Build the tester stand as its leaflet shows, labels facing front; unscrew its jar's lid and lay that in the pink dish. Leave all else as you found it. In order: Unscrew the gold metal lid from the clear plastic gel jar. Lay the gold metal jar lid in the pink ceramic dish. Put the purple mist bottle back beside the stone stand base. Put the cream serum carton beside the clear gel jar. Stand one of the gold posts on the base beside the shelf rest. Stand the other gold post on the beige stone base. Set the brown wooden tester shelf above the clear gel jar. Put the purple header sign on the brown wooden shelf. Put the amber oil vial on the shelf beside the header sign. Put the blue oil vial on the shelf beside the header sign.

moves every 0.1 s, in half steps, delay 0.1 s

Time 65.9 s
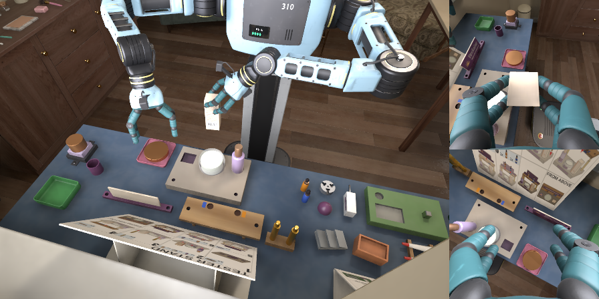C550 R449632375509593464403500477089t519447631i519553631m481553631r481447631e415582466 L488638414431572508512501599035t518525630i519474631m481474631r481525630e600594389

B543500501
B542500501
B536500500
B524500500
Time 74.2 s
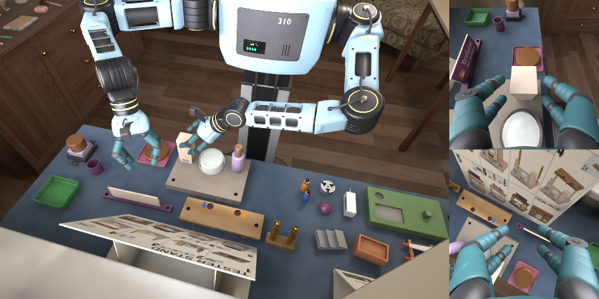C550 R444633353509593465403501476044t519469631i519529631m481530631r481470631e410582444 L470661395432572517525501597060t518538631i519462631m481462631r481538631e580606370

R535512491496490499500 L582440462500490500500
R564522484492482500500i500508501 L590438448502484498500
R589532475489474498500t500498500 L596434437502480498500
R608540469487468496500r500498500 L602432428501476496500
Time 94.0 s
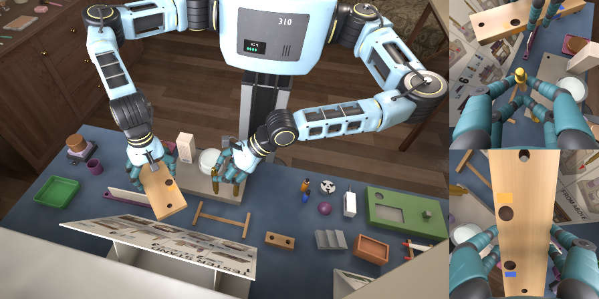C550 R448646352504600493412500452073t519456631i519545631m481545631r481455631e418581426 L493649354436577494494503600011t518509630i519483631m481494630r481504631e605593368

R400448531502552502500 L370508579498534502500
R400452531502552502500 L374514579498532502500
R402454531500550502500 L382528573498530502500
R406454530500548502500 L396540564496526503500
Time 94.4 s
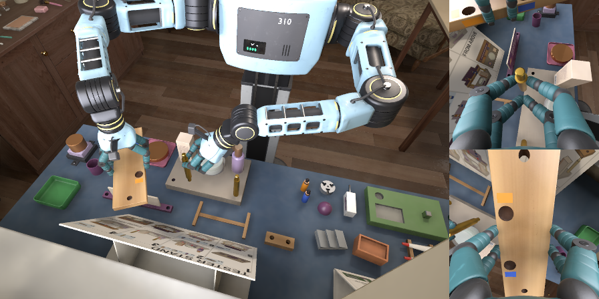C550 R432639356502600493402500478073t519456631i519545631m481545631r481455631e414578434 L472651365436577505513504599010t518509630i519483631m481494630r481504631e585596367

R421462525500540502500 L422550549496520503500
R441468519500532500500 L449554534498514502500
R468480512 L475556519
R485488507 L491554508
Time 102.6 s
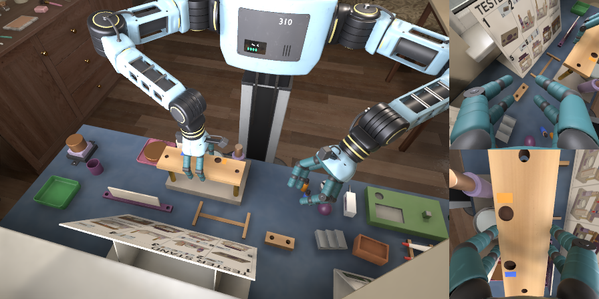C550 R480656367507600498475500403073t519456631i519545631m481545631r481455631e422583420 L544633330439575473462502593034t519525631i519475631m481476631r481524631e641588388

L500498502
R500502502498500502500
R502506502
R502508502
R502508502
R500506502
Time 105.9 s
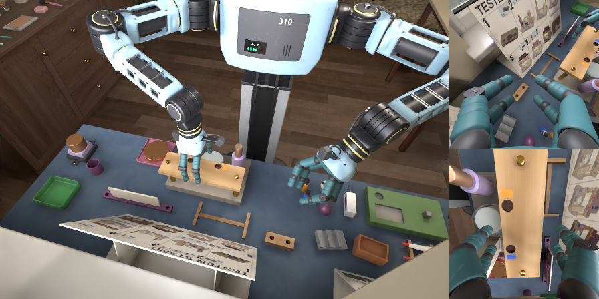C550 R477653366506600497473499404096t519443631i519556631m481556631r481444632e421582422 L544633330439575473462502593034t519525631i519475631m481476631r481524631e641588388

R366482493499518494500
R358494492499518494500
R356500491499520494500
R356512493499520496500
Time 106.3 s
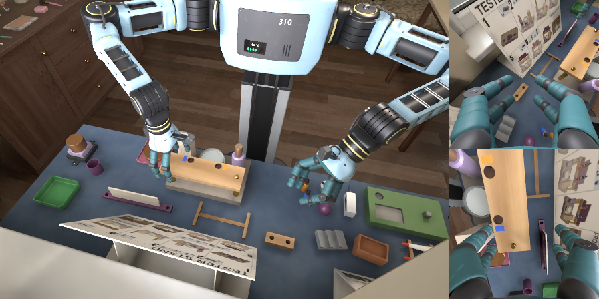C550 R458649364510599496465499406096t519444631i519556631m481556631r481444632e415581432 L544633330439575473462502593034t519525631i519475631m481476631r481524631e641588388

R356522493497520496500
R360538494497518496500
R367554495497516496500
R377570495497516496500
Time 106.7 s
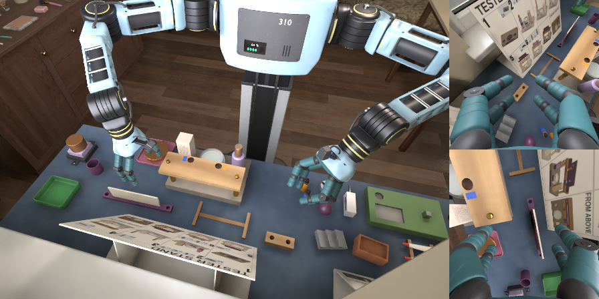C550 R435652362513599494456500410096t519444631i519556631m481556631r481444632e412584439 L544633330439575473462502593034t519525631i519475631m481476631r481524631e641588388

R389580495498516498500e505524485
R412574496498512498500
R435560498498510500500
R462538501
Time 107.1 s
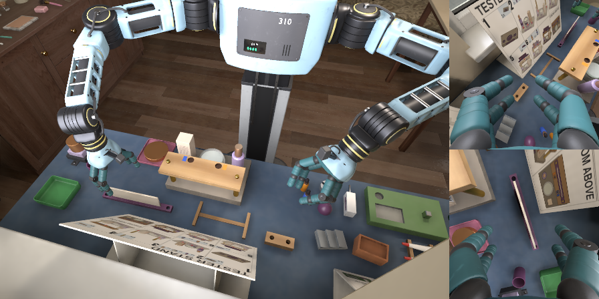C550 R417663360515599493449501414096t519444631i519556631m481556631r481444632e412588438 L543633330439575473462502592034t519525631i519475631m481476631r481524631e641587388

hold
hold
hold
hold
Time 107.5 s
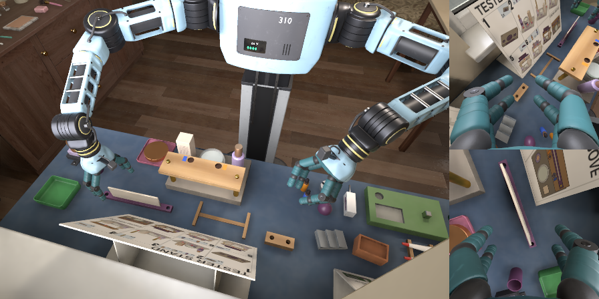C550 R412668360514599492446501416096t519444631i519556631m481556631r481444632e412590437 L544633330439575473462502593034t519525631i519475631m481476631r481524631e641587388

hold
hold
R502498500
R504498499
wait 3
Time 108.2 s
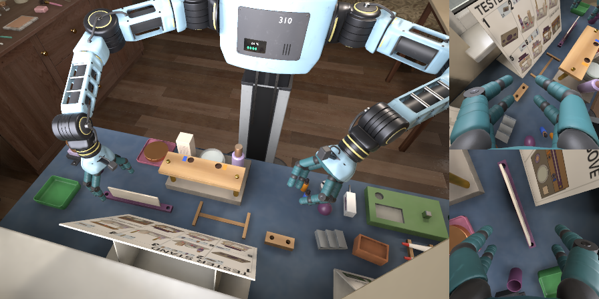C550 R412668359514599491446500416096t519444631i519556631m481556631r481444632e413590437 L544633330439575473462502593034t519525631i519475631m481476631r481524631e641587388

hold
B498497503
B491489514
B482478528
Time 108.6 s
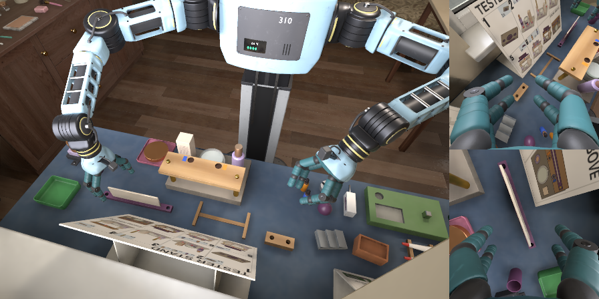C550 R413668359514599492447500415096t519444631i519556631m481556631r481444632e412590437 L544633331439575473462502592034t519525631i519475631m481476631r481524631e641587388

R498498509 B474466542
B468457552
B464452559
B462451561
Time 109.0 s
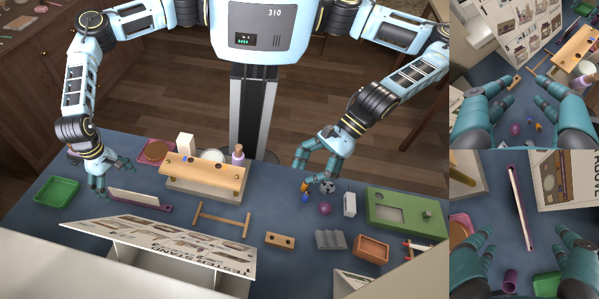C550 R415668359515599493458500409096t519444631i519556631m481556631r481444632e406589436 L549633347443575465450502587034t519525631i519475631m481476631r481524631e639587412

B464453559
B468458553
B475466542
B483477528
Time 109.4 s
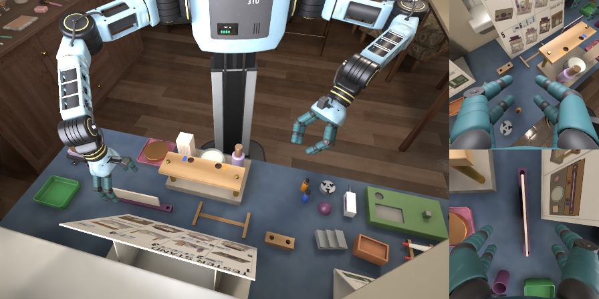C550 R418668358516599496473500404096t519444631i519556631m481556631r481444632e397590432 L552633368450575457437502577034t519525631i519475631m481476631r481524631e630587448

B492490513
hold
hold
hold
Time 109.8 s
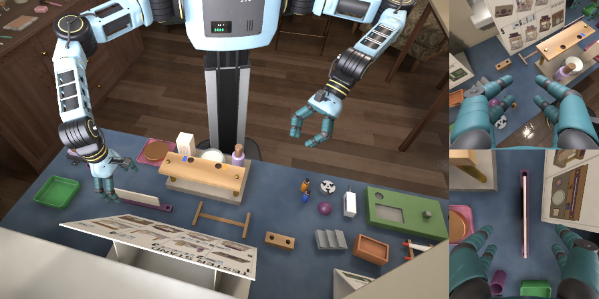C550 R419668357516599497477500403096t519444631i519556631m481556631r481444632e394590430 L553633372451575455434502575034t519525631i519475631m481476631r481524631e626587459

hold
hold
hold
hold
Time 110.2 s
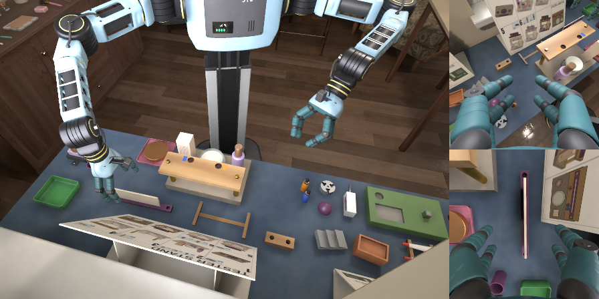C550 R419668358516599496477500403096t519444631i519556631m481556631r481444632e394590431 L553633373451575455434502575034t519525631i519475631m481476631r481524631e626587459

hold
hold
hold
hold
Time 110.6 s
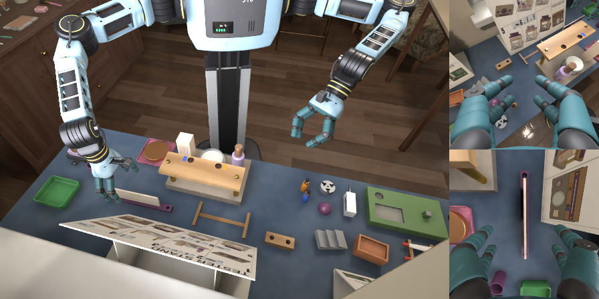C550 R420668357516599497477500403096t519444631i519556631m481556631r481444632e394590431 L553633372451575455434502575034t519525631i519475631m481476631r481524631e626587459

R500498502t500511501i500490500m500490500r500509500 L509512506t500507500i500493500m500492500r500508500
Rt500513501i500489500m500489500r500511500 L522530508
R502498500t500512500i500489500m500489500r500510500 L541560515
R502496500498500498500t500510499i500490499m500489499r500510499 L557582520500502502500
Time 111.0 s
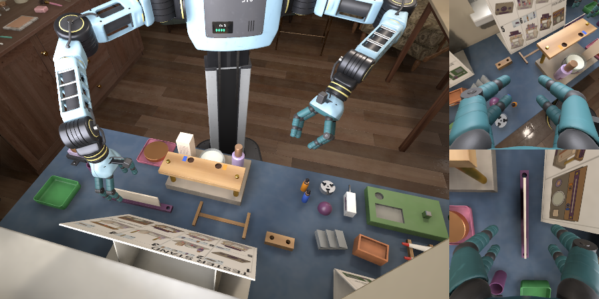C550 R419668357516599496477500403078t519454632i519548632m481548631r481452632e394590431 L554636373451575455434502575044t519530631i519470631m481470631r481530631e626587459

Rt500510500i500489500m500489500r500510500 L570600523
Rt500512500i500489500m500488500r500511500 L576608526
Rt500512500i500488500m500488500r500512500 L578612526
Rt500505500i500489500m500490500r500512500 L579614528502502500500
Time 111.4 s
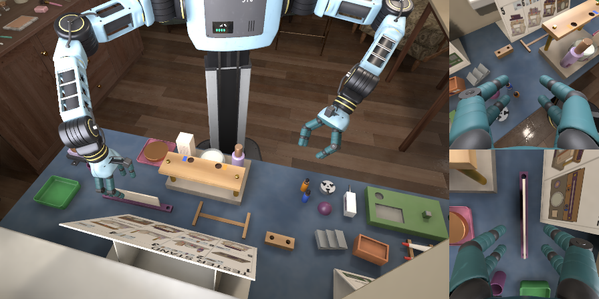C550 R420668357517598496477500403053t519467631i519536631m481535631r481463631e394590431 L565651377450574456435501576047t519531631i519468631m481468631r481532631e628591465

Rt500504500i500495500m500495500r500505500 L578614526
Rt500502500i500496500m500496500r500505500 L576608524
Rt500507498i500493498m500493498r500507498 L563592521500500500500
Rt500501500i500499500m500499500r500502500 L548568517
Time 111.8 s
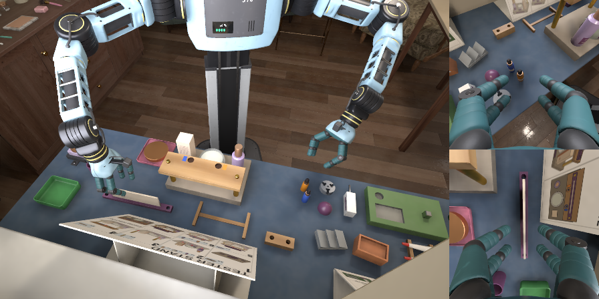C550 R420668357517598496477500403038t519473631i519528631m481527631r481472631e394590431 L577670381449574457436500576047t519531631i519468631m481468631r481532631e629596470

Ri500499500r500501500 L529542513500500500500
hold
L505508505
hold
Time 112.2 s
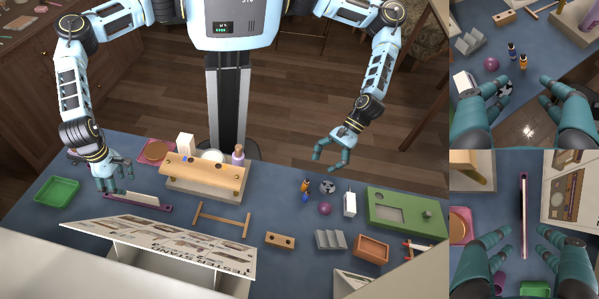C550 R420668357517598496477500403037t519473631i519527631m481527631r481473631e394590431 L581676382449574457436500576047t519531631i519468631m481468631r481532631e629597471

hold
hold
R506518501t500506500i500495500m500495500r500505500 L486510488t500495500i500505500m500505500r500495500
R512538500500498500500 L471522477
R518556497t500506500i500495500m500495500r500505500 L456534463t500495500r500495500e475522444
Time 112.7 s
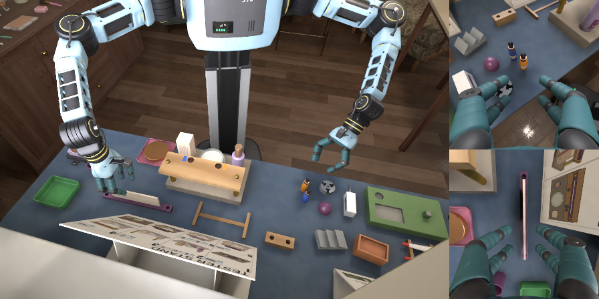C550 R420670357517598496477500403030t519477631i519524631m481524631r481476631e395590430 L580677381449574457436500577041t519528631i519471631m481471631r481529631e628599469

R519566494t500506500i500495500m500495500r500505500 L447540459t500494500i500505500m500504500r500495500
R520562496t500506500i500495500m500495500r500505500 L450538461t500494500i500505500m500504500r500494500
R516556499500500500500t500506500i500495500m500495500r500505500 L455534468t500494500i500505500m500504500
R512542500t500506500i500495500m500495500r500505500 L465526476t500494500i500505500m500504500r500494500
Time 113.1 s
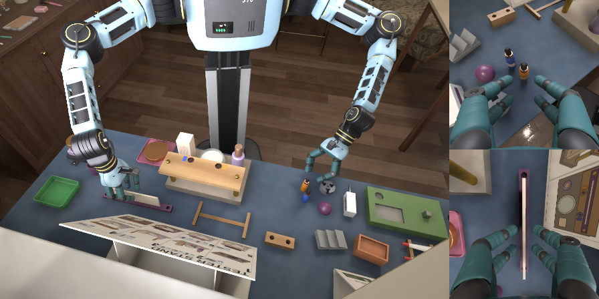C550 R423679356517598496478500403020t519483631i519519631m481519631r481481631e398594428 L573683375449574457436500577030t519522631i519476631m481475631r481524631e625602461

R510532500t500506500i500495500m500495500r500505500 L472518483t500494500i500505500m500504500r500494500
Rt500506500i500495500m500495500r500505500 L484512491t500494500i500505500m500504500r500494500
R504508501t500506500i500495500m500495500r500505500 Lt500494500i500505500m500504500r500494500
Rt500506500i500495500m500495500r500505500 Lt500494500i500505500m500504500r500494500
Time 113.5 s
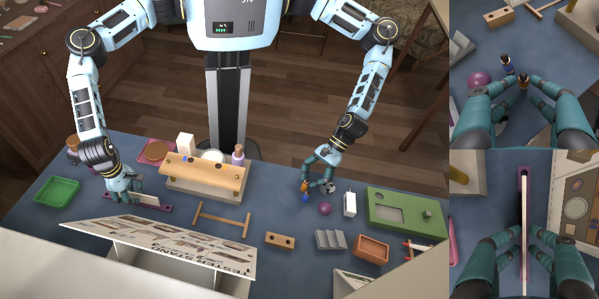C550 R424684356517598496478500403007t519490631i519513631m481514631r481486631e400596426 L569686372449574457436500577018t519515631i519481631m481479631r481518631e622604456

Ri500495500m500495500r500505500 Lt500494500i500505501m500504501r500494500
Rt500501499i500499500m500495500r500505500 L500498502t500499500i500502500m500501501r500494500
Ri500501500m500500499r500505500 Li500500499m500498500r500494499
R500500502t500506497i500493497m500493497r500505497 Li500500499r500494500
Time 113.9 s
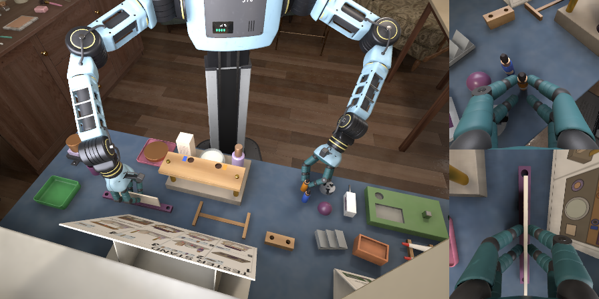C550 R425684356517598496478500403003t519492632i519512632m481511632r481492631e400597426 L569686372449574457436500576013t519512632i519483632m481482631r481510631e622605456

Rt500515493i500479490m500481490r500517490 Lr500495500
Rt500522488i500468480m500469481r500528481 Lt500498499i500501500m500501500r500497500
Rt500523486i500465477m500466478r500531479 Lt500490496i500514495m500514496r500489494
Rm500467478r500530479 Lt500482491i500527487m500527488r500478486
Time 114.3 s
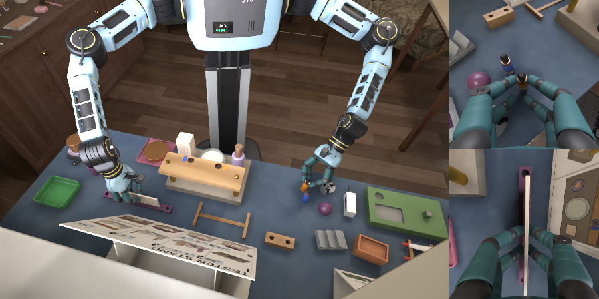C550 R425684356517598496478500403000t519495631i519510631m481509631r481494630e400597426 L569686372449574457436500576013t519511631i519483631m481481631r481506631e622605456

Ri500466477 Lt500477487i500535479m500533481r500472478
Lm500527484r500477482
Lr500477483
hold
hold
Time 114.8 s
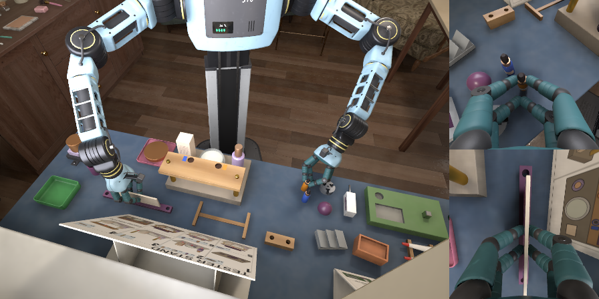C550 R425684356517598496478500403000t519495630i519510631m481508631r481494630e400597426 L569686372449574457436500576008t519509630i519484631m481490628r481499627e622604456

R500480502 L500482502
R500460502 L496466503
R505436503 L485448507
R511418504 L468440514
R520398506 L447434522
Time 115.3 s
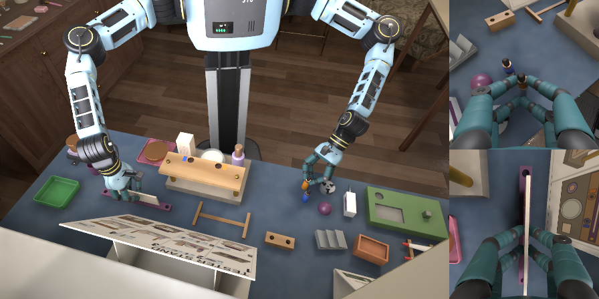C550 R425680356517598496478500403000t519495630i519510631m481508631r481494630e399595427 L568682372449574457435500576008t519509630i519484631m481490628r481499627e623602457

R530380507 L430428529
R542368508e487450508 L413424535
R555368512500500500500 L402420539
R578382516500500502500 L396420542
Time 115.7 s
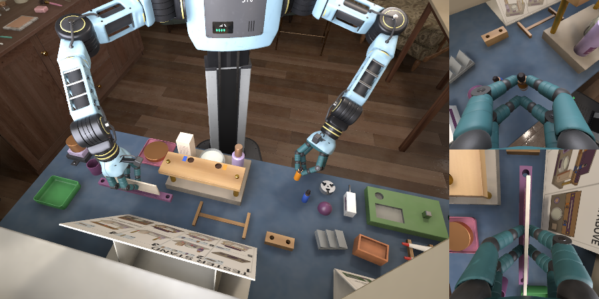C550 R428663356517598496477500403000t519495630i519510631m481508631r481494630e395588429 L559672375449575457435501576008t519509630i519484631m481490628r481499627e624597457

R601402520498500502500 L392420545
R624432523 L392420545e484480468
R639456525498500500500 L390420545
R646476527498500500500 L392422545t500479489i500535478
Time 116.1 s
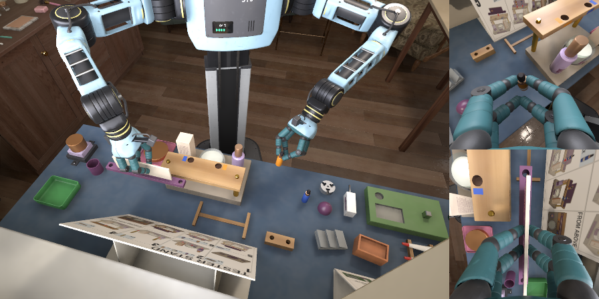C550 R445646360516599495477498403000t519495630i519510631m481508631r481494630e397582427 L540658382449575457436501576008t519509630i519484631m481490628r481499627e623592453

R648484527e550486454 L390422545
R646482529496500501500e558484450 L390426545
R637478527e562482452 L392432545
R612490524e554486461 L407450538
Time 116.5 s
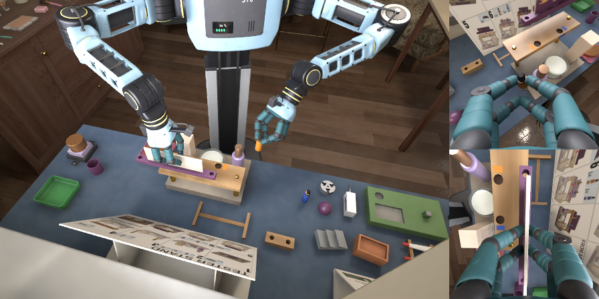C550 R465643363515599494477497403000t519495630i519510631m481508631r481494630e403580422 L525647387449575457435500576008t519509630i519485631m481490628r481499627e619591447

R581508517t500521487i500466476 L429470532500502502500
R547526511 L455486521
R522536506
R507530505
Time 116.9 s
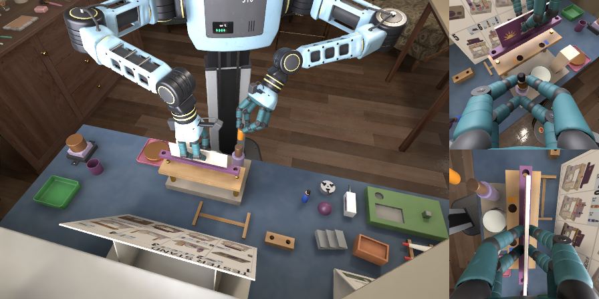C550 R480644367515599493477496403000t519495630i519510631m481508631r481494630e411579416 L512641392449575457436500577008t519509630i519485631m481490628r481499627e612591439

R501518504
hold
hold
hold
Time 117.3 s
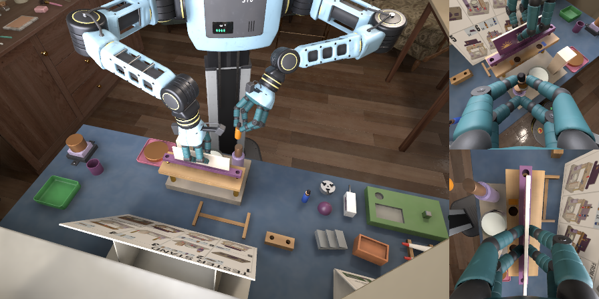C550 R480648367515599493477496403000t519495630i519510631m481508631r481494630e411580416 L511641392448574457436500577008t519509630i519485631m481490628r481499627e612591439

hold
hold
hold
R498498502 L500500502
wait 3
R498502502498500498500
R498504502
R498506502 Lt500480490
